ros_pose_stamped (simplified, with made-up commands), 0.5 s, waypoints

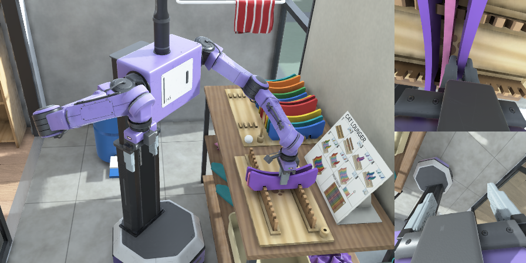R 328 -428 419, 0 0 -100, 0 -100 0, 94. L 604 101 104, -1 2 -100, 68 -73 -2, 15. Base. Camera 1026 -1141 1244, -46 67 -59, 81 59 4
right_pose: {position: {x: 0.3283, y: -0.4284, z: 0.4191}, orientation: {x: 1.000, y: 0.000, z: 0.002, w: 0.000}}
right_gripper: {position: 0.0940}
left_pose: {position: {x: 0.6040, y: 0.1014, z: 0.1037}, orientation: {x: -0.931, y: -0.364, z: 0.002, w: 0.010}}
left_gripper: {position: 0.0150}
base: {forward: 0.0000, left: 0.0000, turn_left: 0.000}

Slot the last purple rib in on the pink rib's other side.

right_pose: {position: {x: 0.3289, y: -0.4285, z: 0.4189}, orientation: {x: 1.000, y: 0.000, z: 0.001, w: 0.000}}
left_pose: {position: {x: 0.6044, y: 0.1016, z: 0.0969}, orientation: {x: -0.931, y: -0.364, z: 0.002, w: 0.010}}
left_gripper: {position: 0.0067}
